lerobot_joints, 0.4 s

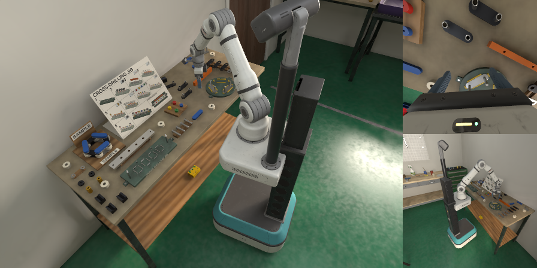R joints 34 36 104 0 40 -54, 497 -299 88, 0 0 -100, 34 -94 0, 92. Torso joints 540. Base. Camera -179 896 1136, 34 -57 -75, -90 -43 -8
{"j1.pos": 34.3, "j2.pos": 35.9, "j3.pos": 104.5, "j4.pos": 0.0, "j5.pos": 39.7, "j6.pos": -54.2, "grip.pos": 84, "t1.pos": 540.1, "forward.pos": 0.0, "left.pos": 0.0, "turn_left.pos": 0.0}

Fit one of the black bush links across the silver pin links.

{"j1.pos": 30.0, "j2.pos": 38.0, "j3.pos": 101.0, "j4.pos": 0.6, "j5.pos": 41.0, "j6.pos": -32.4, "grip.pos": 84, "t1.pos": 540.1, "forward.pos": 0.0, "left.pos": 0.0, "turn_left.pos": 0.0}
